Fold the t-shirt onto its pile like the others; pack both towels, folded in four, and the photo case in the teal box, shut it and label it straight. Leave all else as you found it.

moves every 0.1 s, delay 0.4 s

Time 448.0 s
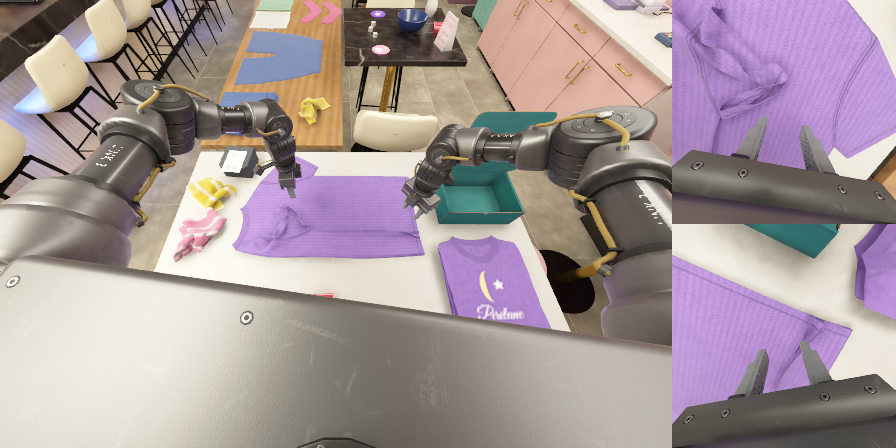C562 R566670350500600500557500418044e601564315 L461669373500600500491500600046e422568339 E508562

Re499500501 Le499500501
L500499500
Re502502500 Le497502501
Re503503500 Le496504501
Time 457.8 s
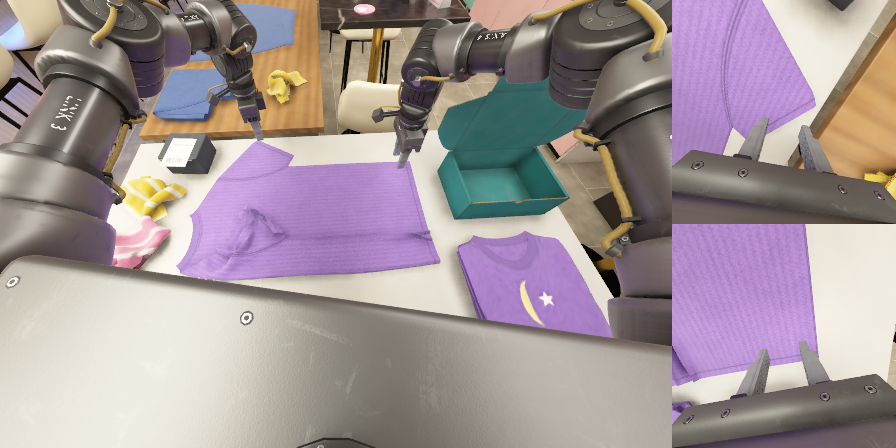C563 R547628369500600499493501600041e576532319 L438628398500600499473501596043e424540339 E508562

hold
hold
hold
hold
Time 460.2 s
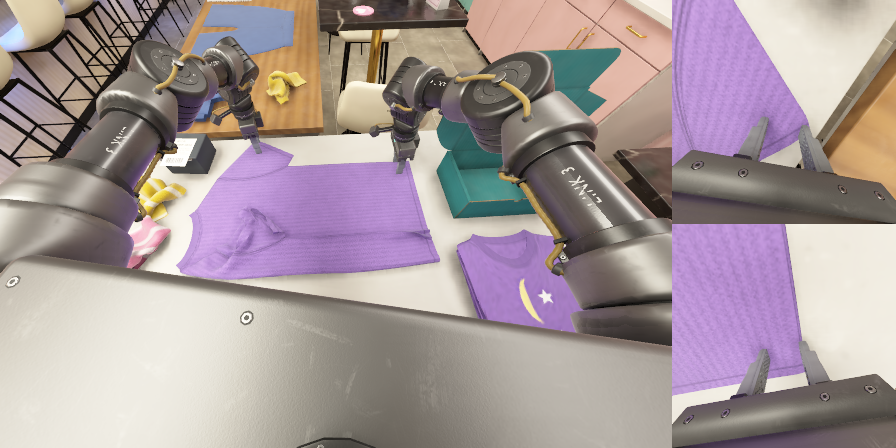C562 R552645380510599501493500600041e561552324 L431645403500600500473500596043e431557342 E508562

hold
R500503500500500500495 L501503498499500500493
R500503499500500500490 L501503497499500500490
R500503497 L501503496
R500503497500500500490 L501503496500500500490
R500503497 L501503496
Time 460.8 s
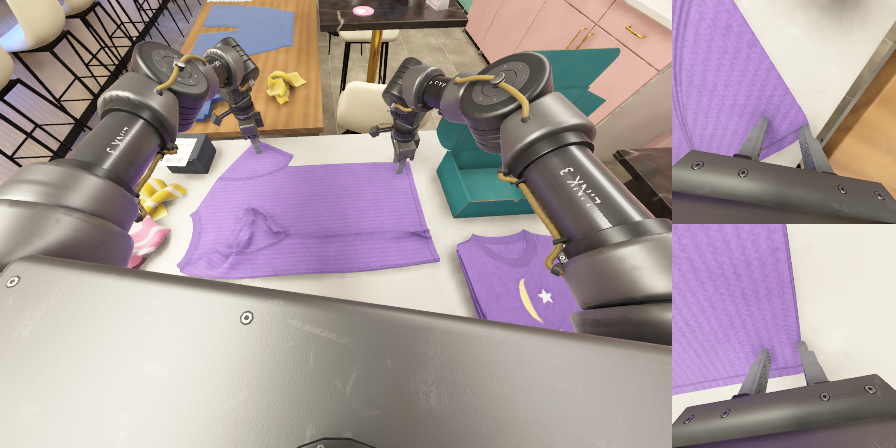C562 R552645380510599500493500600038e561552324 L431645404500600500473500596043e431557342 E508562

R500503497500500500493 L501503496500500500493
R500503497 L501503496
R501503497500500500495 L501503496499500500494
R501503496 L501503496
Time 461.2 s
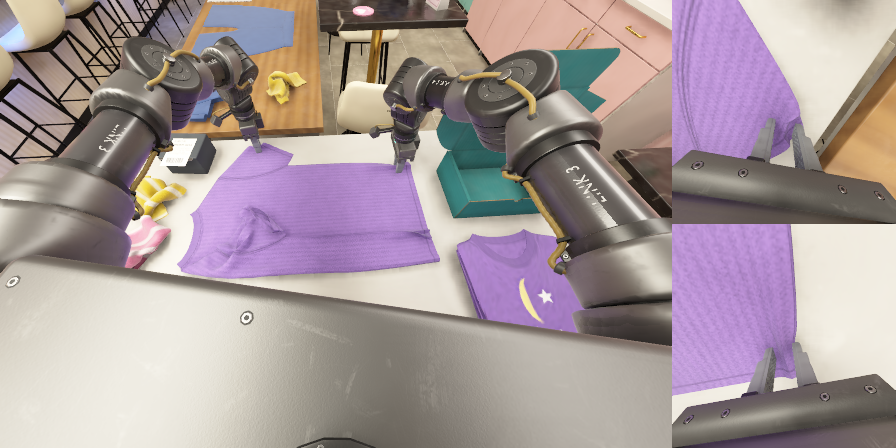C562 R552645379510599500493500600024e563551324 L432645402500600500473500596025e429555342 E508562

R500503496500500500494 L501503496499500500494
R500503495500500500494 L502503494499500500494
R500503495 L502503494
R500503496
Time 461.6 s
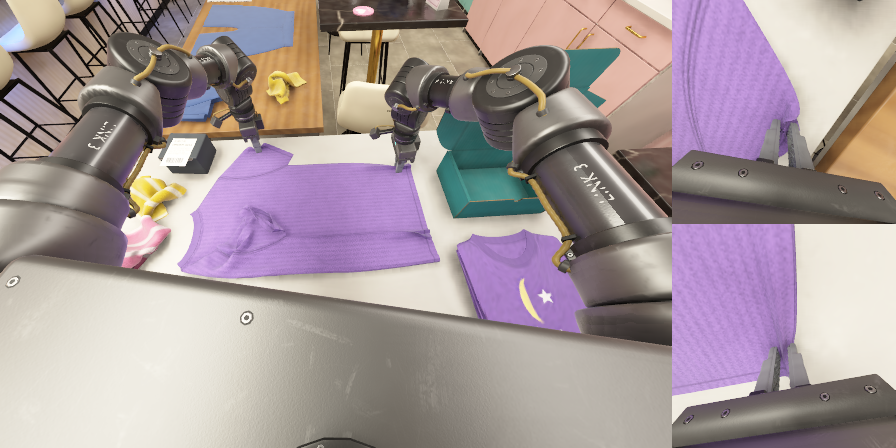C562 R552645378510599501493500600012e565550324 L432645401500600500473500596012e426554342 E508562

L500503498
hold
hold
hold
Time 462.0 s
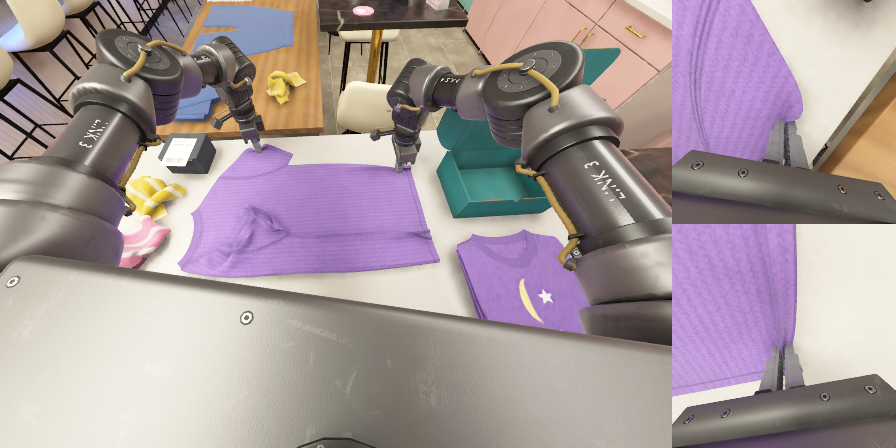C562 R552645376510599501493500600005e567549324 L433645399500600500473500596004e423553342 E508562

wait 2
R501498498501500500500 L500491495501501500500
R501494497502500500500 L500478491502502501500
R501490496503500501500 L500469488503502500500
R500488495503500501500 L501468486502502500500
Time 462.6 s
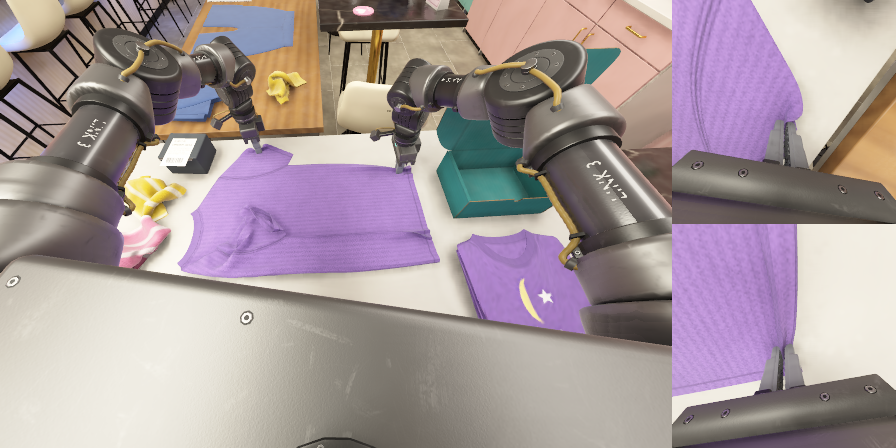C562 R552645376510599501493500600005e568549324 L433645399500600500473500596004e423552341 E508562

R501489495504500501500 L500470484502503500500
R501490495504500501500 L501471484502503501500
R501491494503499501500 L500473482502503500500
R501491494503499501500 L501473481502503500500
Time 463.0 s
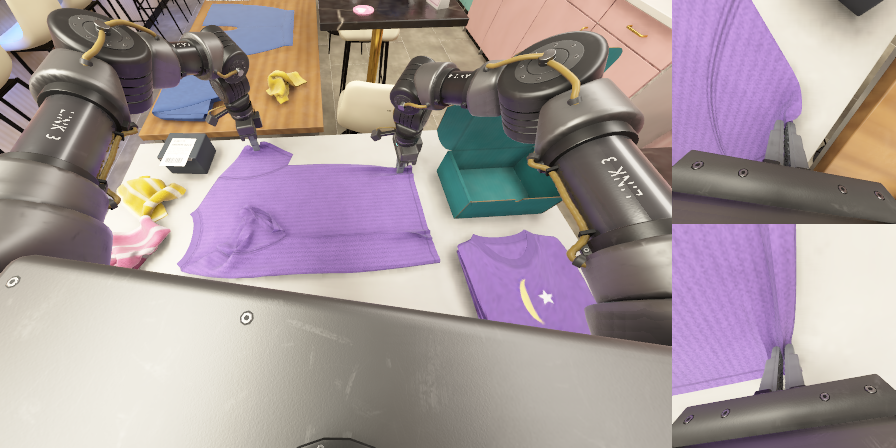C563 R553643374510599503493497600005e572546323 L433638396500600502475498597004e414545339 E508562

R501491493503500501500 L501474479502503500500
R501491493503500501500 L502474478502502500500
R502492492503500501500 L502476477502502501500
R501492492504500501500 L502477476502503501500
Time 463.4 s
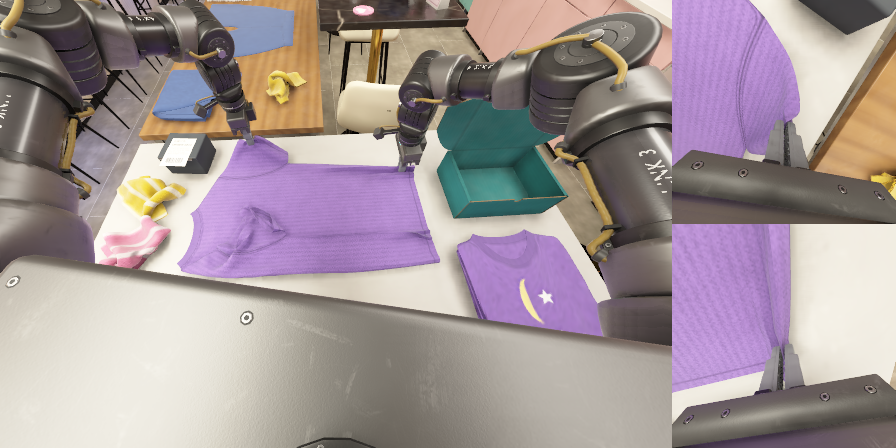C562 R553639372508599508493492599005e579542322 L433627389500600506479494598004e404536336 E508562

R501492491504500502500 L501478475502503501500e485479487
R501492491503500502500 L501479474502503500500e486478486
R501493491503500501500 L502481472502503500500e486481486
R500494491503500501500 L502483471502503500500
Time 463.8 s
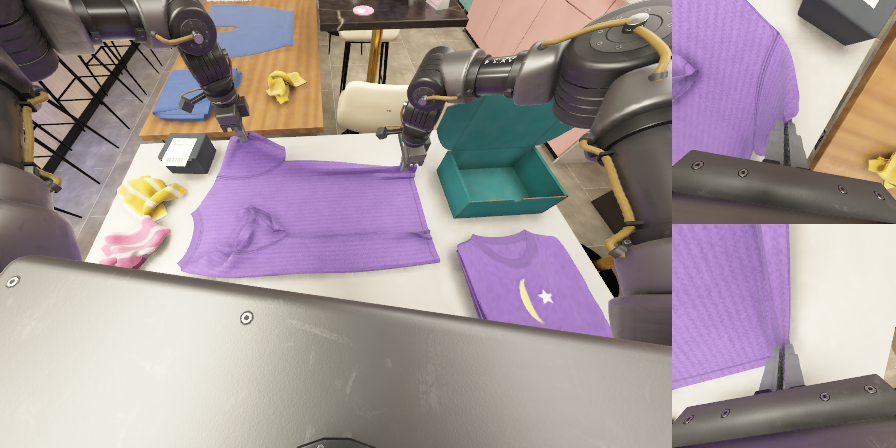C562 R553635370507599513493488599005e585538321 L434616381499600509482491598004e396529331 E508562

R501494491504500501500 L502484472502503501500
R501495490504500501500 L502485471502502501500e491485488
R501496489503499501500 L503486470502502501500e493481487
R501496490503499501500 L502488472502503500500e493483487
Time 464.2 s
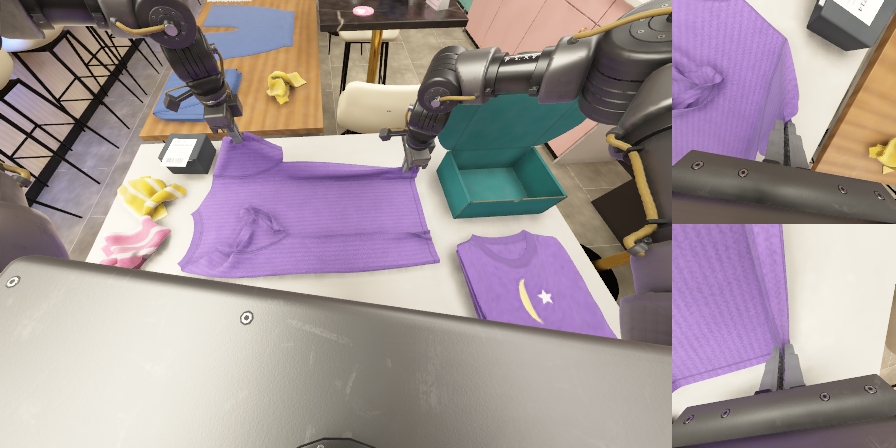C562 R553633366505598518493483598005e591535319 L434608370499599513487487598004e389521325 E508562

R501497494 L501493482
hold
hold
hold
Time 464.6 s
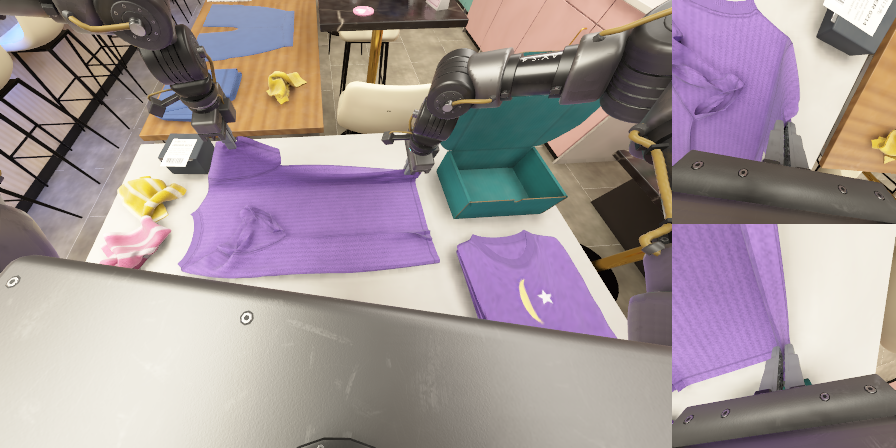C562 R554631362504597523493478597005e596534317 L435602359499599516490484598004e385515320 E508562

hold
hold
L500499499
L500499499
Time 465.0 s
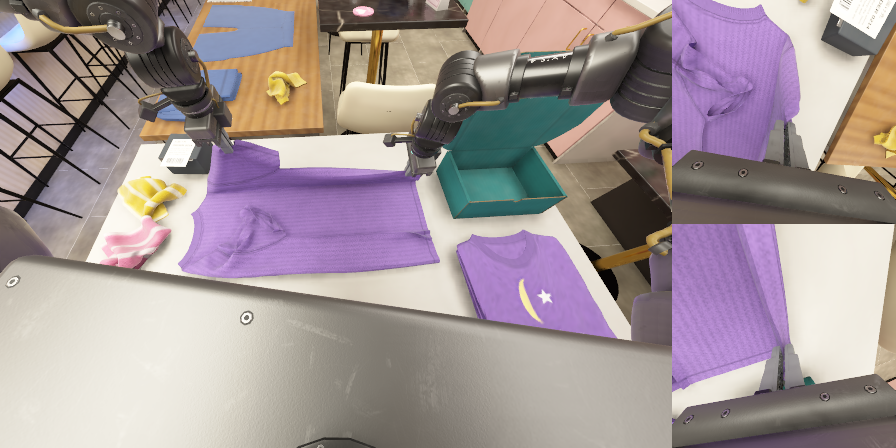C562 R554630361503597524493476597005e598533316 L435600354499598517492483598004e383513318 E508562

hold
hold
hold
R500500499
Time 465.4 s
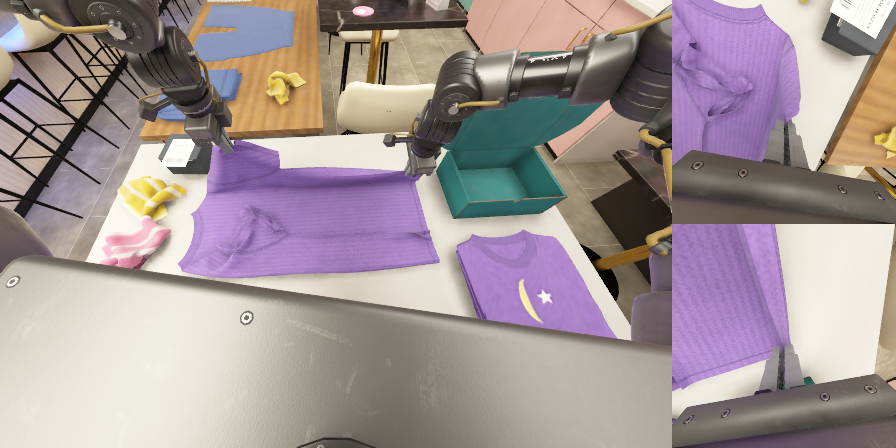C562 R554630361503597524493476597005e597533316 L435600354499599517492483598004e383513318 E508562

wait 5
Re501501501 L500501500e501499502
Re500500501 Le501497503
Re499499502 Le501496504
Re499498502 Le501495504
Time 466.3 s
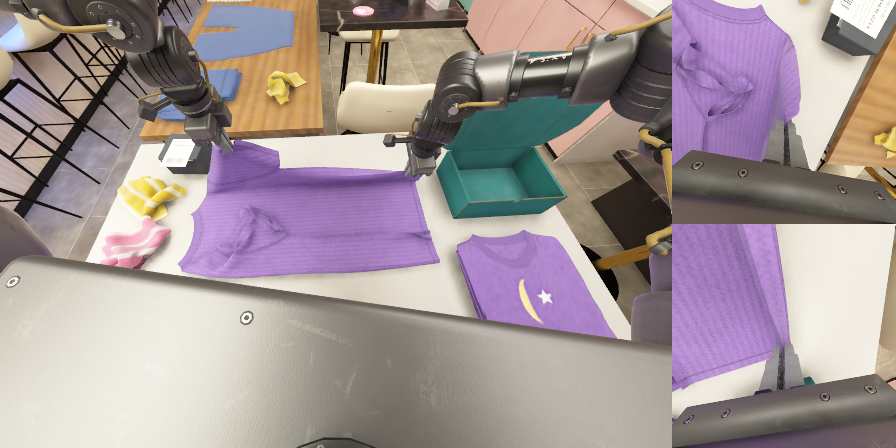C562 R554630361503597524493476597005e597533316 L435600354499599517492483598004e383513318 E508562

R500501500e498496502 Le501494505
Re498496502 Le501494505
Re498495502 Le502493505
Re498495502 Le502493506
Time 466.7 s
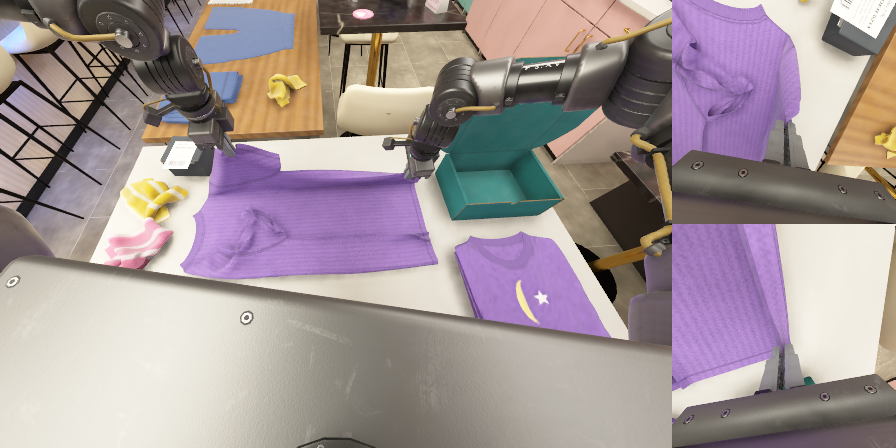C562 R554633361503597524492476597005e597536317 L435604354499599517492483598004e384515319 E508562

Re498494502 Le502492506
Re497494502 Le502492507
Re497494502 Le502492506
Re497494501 Le502492506
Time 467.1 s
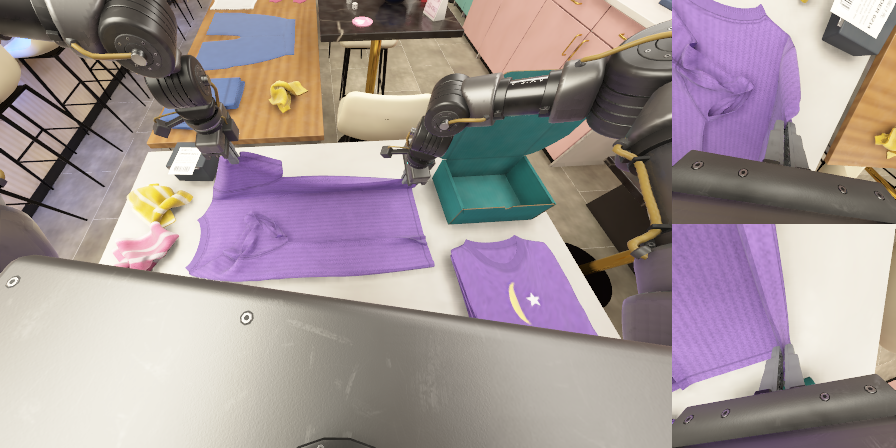C562 R554640361503597524493476597005e597541317 L435610354499599517492483598004e384519321 E508562

Re497495501 Le503491506
Re496494501 Le503491506
Re496494501 Le503492506
Re496493500 Le503493505
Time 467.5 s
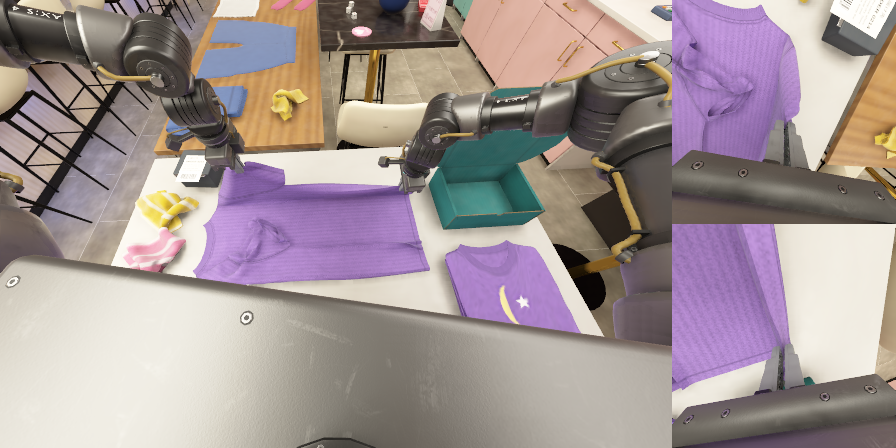C562 R554649361503597524493476597005e596548318 L435620354499599517492483598004e385525323 E508562

Re496494500 Le503493505
Re496494500 Le503493505
Re496494499 Le503493504
Re496495499 Le503494504
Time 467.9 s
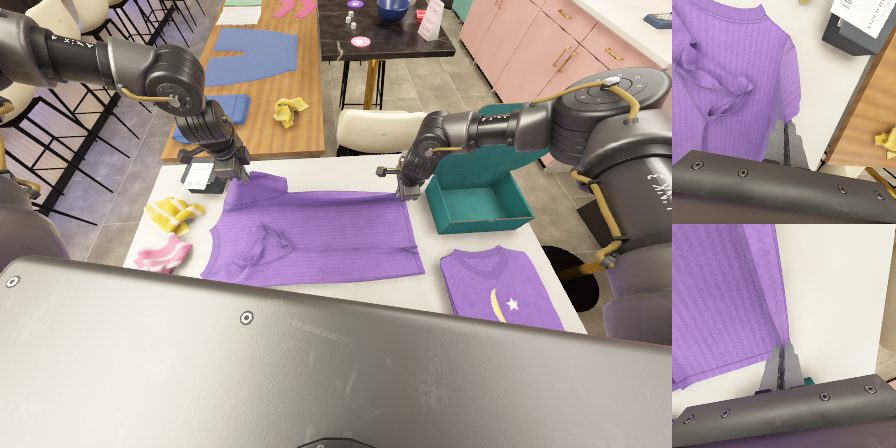C562 R554659361503597524492476597005e594555319 L435629354499599517492483598004e385531325 E508562

Re497496499 Le502495503
R500499499e497496499 L500499499e502495502
Re498496500 Le502495503
Re498497500 Le502496502
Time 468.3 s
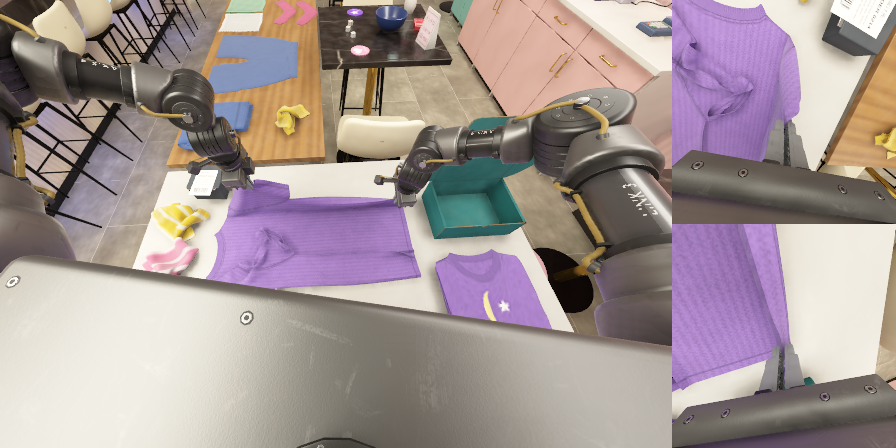C562 R554668361503597524493476597005e592561319 L435638354499599517492483598004e386537327 E508562

Re498498500 Le501498501
hold
hold
L500499500
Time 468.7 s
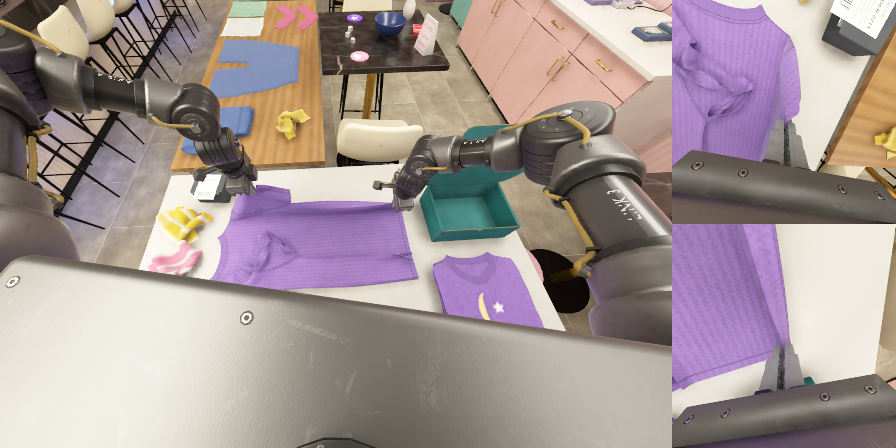C562 R554673361503597524492476597005e591565318 L435644354499599517492483598004e387540328 E508562

hold
hold
hold
hold
R501500497502500500500 L501503488501501501500e495511498
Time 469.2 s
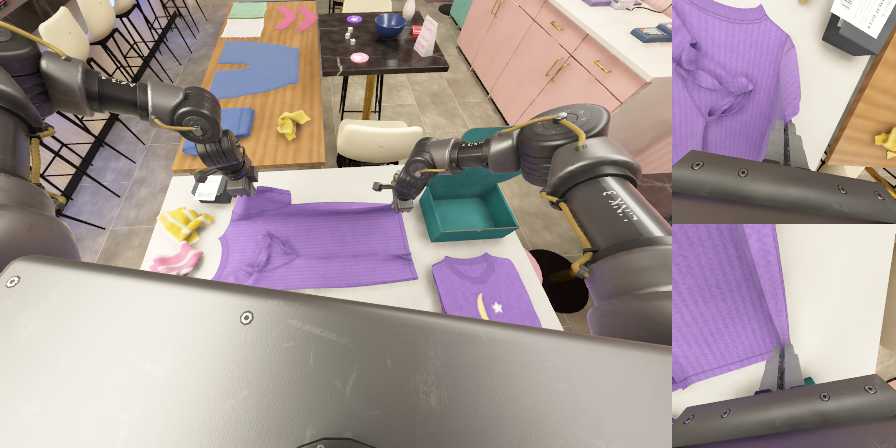C562 R554675361503597524492476597005e590566318 L435645354499599517492483598004e388541329 E508562

R501501493503500501500 L502506477502502501500e493516497
R501503489503500501500 L502510470502503501500
R501504488503500501500 L502511470503503501500
R500503490504500501500 L502512470
R501504490504500501500e513510493 L503514471502502501500
R501505491503500501500e513513492 L502516473502503501500
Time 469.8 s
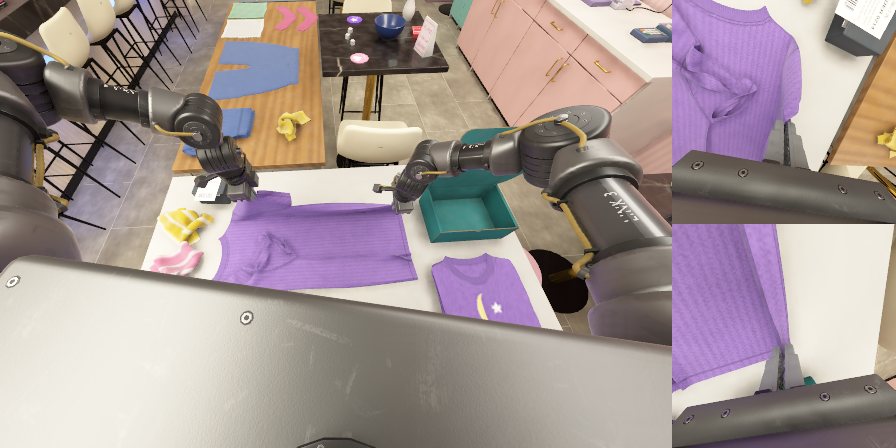C562 R554675359503596526493474596005e592567317 L436647349499598518493482598004e386545328 E508562

R501506491503500501500e512512492 L503517473502503501500e501527500
R500506491503500501500 L503518474503503500500e501528498
R500506492504500501500 L502519475503503500500e505526499
R500506492504500501500 L502521476503503501500e508526502
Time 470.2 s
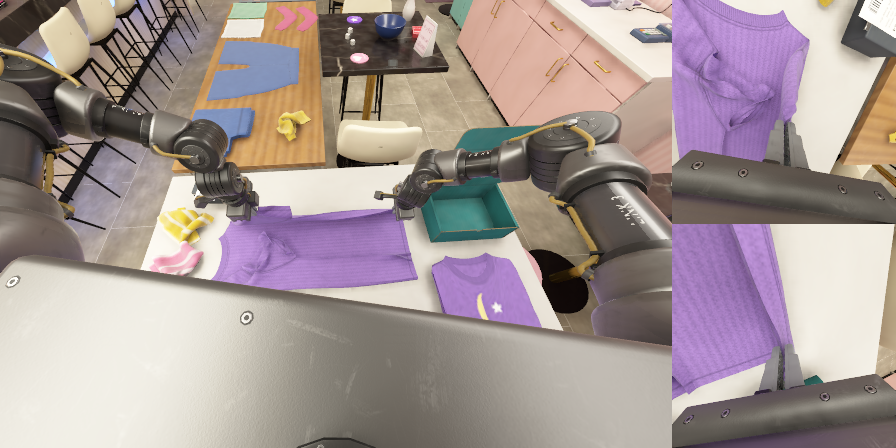C562 R554677355502595531493469595005e596569316 L436651338498598522496478598004e386550328 E508562

R501507492503500501500 L502522477502503501500e509526500
R501507493503499501500 L502523478502502501500e507529498
R501508493504499501500 L502524480502502501500e503535492
R500508494504500501500 L501525481502503501500e501536488
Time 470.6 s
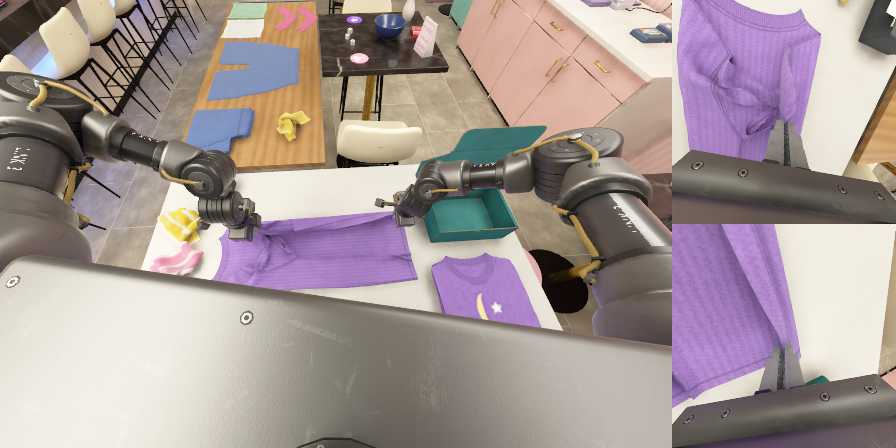C562 R554679352500594535493465593005e600573313 L437659328499597525501475597004e387560328 E508562

R499508494503500501500 L501525483503503501500
R499508495503500501500 L501525484503503501500
R500508495504500501500e508513491 L502526486502502501500
R500509496504500501500e510516489 L503526487502503501500
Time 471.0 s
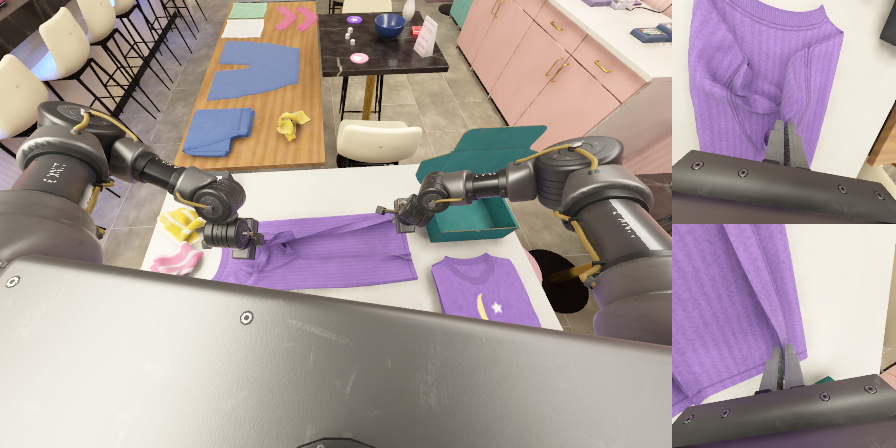C562 R555682349499592540493460592005e602575311 L438668319498596528505472596004e390572327 E508562

R501508497504500501500e508514490 L502525490503503501500
Re505508494 L500516494
R500502499
L500500499
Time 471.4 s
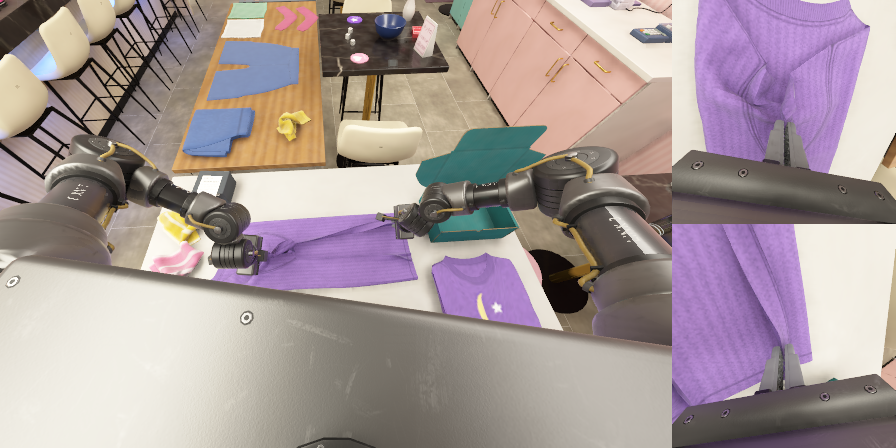C562 R555686347498590544494456590005e604580309 L439679312498595532509469595003e390584322 E508562

hold
hold
hold
hold
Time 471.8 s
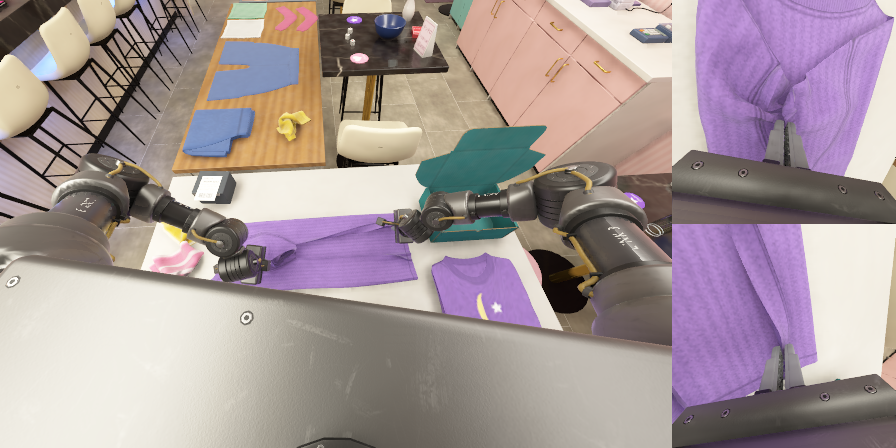C562 R555688346497588547494453588005e606584306 L439686310497594534511466593004e388590318 E508562

R499500501
hold
hold
hold
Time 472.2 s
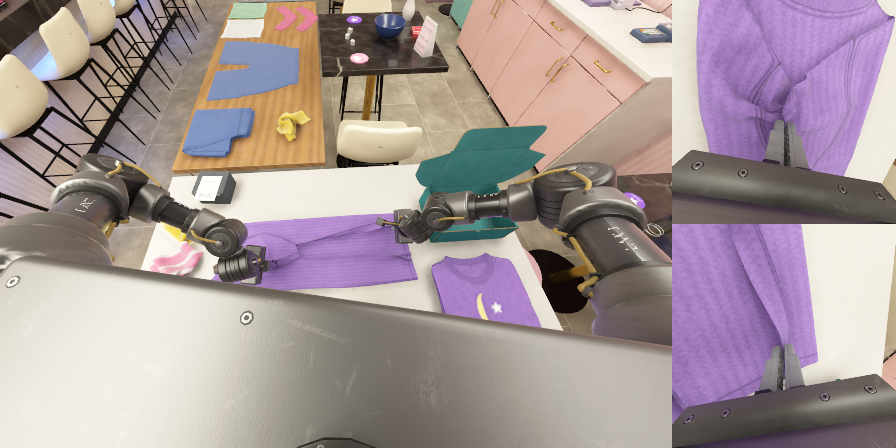C562 R555688346497588547494453588005e606584306 L439685310498594534511466593004e388590318 E508562

hold
R500499499500500500508 L500499500500500500511
R500498499500500500518 L500499499500500500522
R500497499 L501498498
R500496498500500500515 L501497497500500500519
R501495497 L500495496
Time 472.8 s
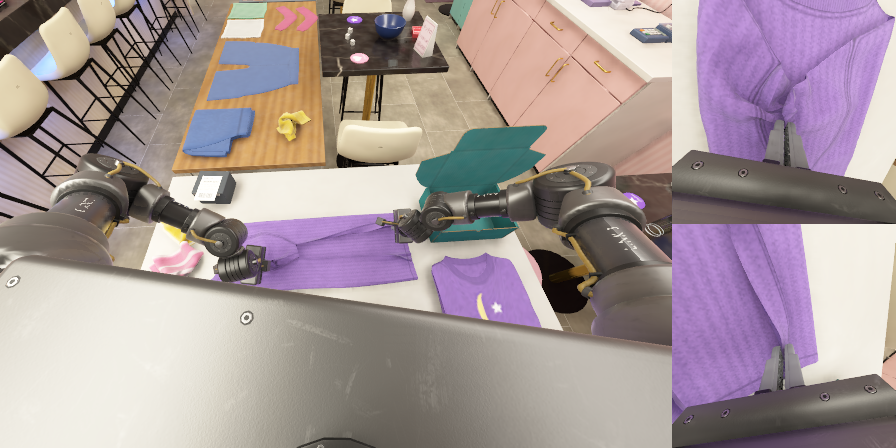C562 R554688346497588547494453588005e606584306 L439685310498594534511466594004e388590318 E508562

R501494496499500500504 L500494495499500500503
R500492493498500500500 L500493492497499499500
R500490489496501500500 L500491490495497499500
R500488486495501501500 L499488488493495498500
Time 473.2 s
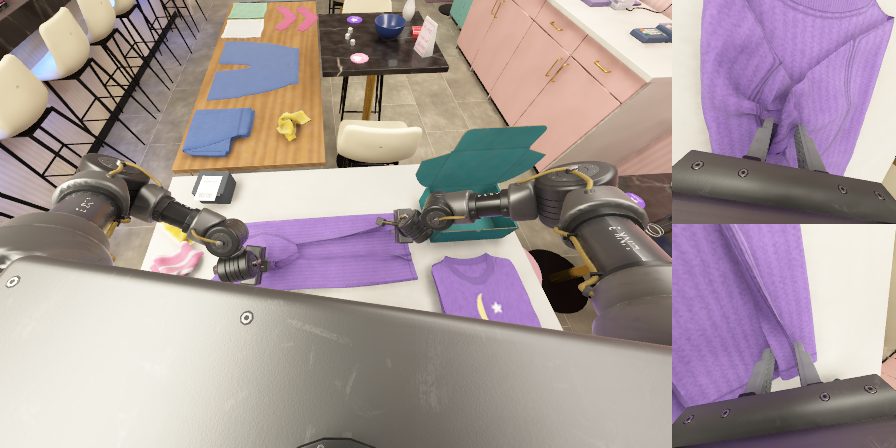C562 R554687346497588547494453588030e606583306 L439685309498594534511466594031e389590318 E508562

R500487485494502501500 L499486488492495498500
R500486486493503501500 L498486491492494498500
R498486486492504501503 L499486495492493499500
R496485487492506501500 L498487497493491498500
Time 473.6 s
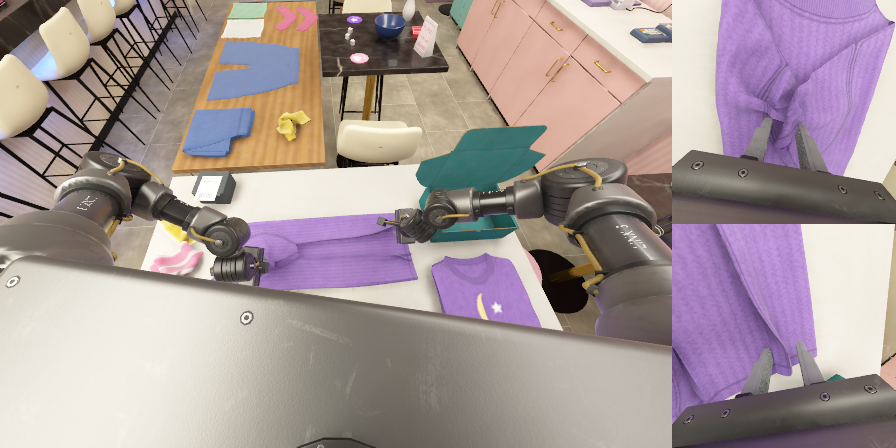C562 R555684343497590544495455589034e608581306 L439682306498595530509470595034e390589320 E508562

R493485487492508502500 L498487498494489498500
R491484487491511502500 L496486500494487498500
R488483487491513503500 L496486501494485498500
R486482487490515503500 L496486502495483498500
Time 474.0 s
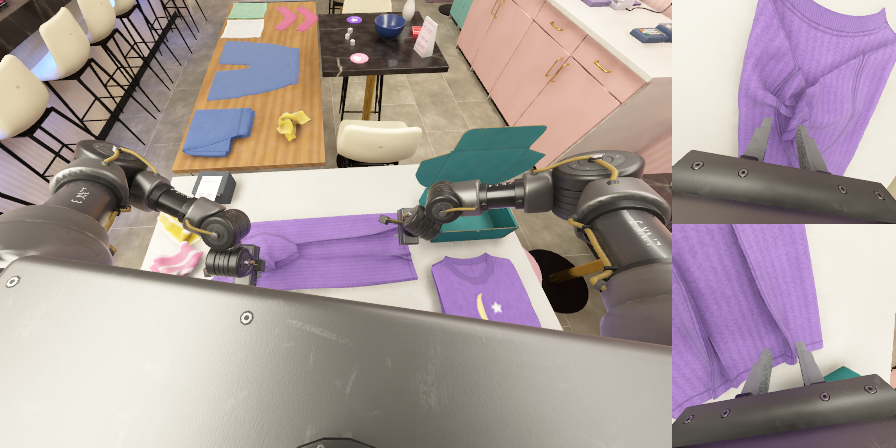C562 R554678337497593536499464593034e609577307 L438676302499598520501480598034e391584323 E508562

R486483488491515503500 L496487503495484498500
R491488493494511501500 L497491503497489499500
hold
hold
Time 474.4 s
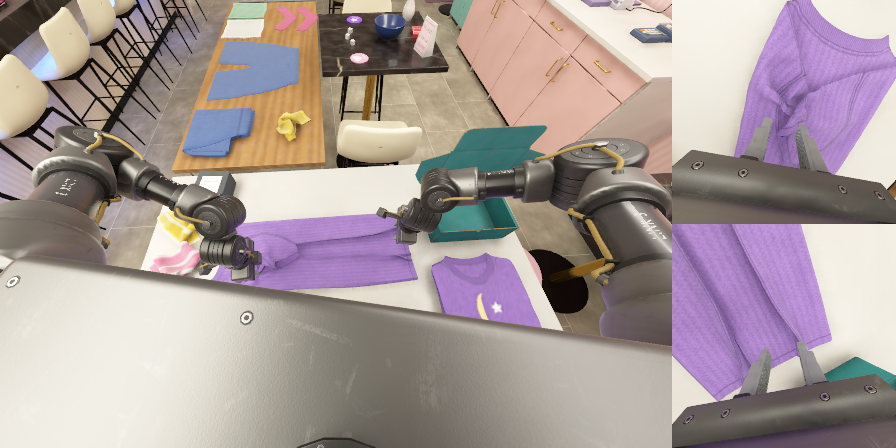C562 R551672332498597526513475596037e606573310 L437671302499599511483489598034e388578324 E508562

hold
hold
hold
L499501500
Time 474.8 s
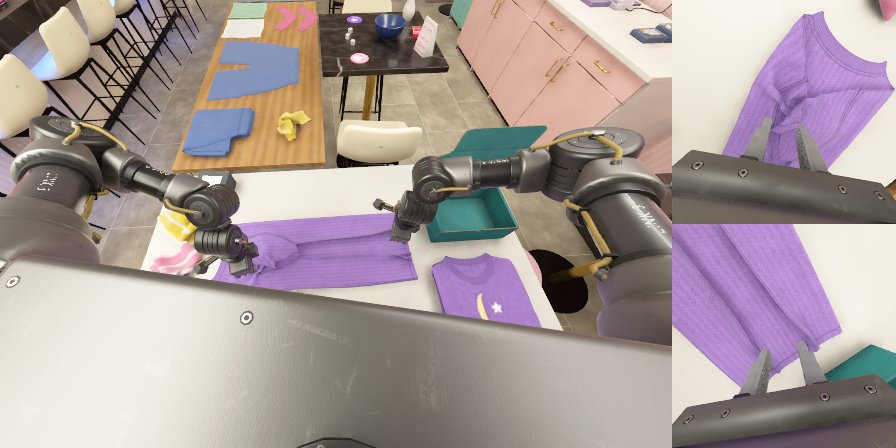C562 R547667329499598517528484595037e602571313 L436667303499600507467493594034e386574324 E508562

hold
hold
hold
B499500496
